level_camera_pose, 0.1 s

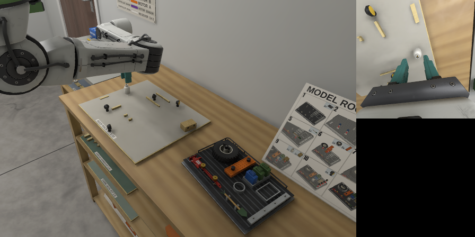R -222 553 1033, 0 100 -1, -52 1 85, 41. Base. Camera 649, 2 60 80, 100 -3 0
R444638508500600499448501585041 B500500500

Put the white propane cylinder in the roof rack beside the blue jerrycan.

R444639509500600500448500585041
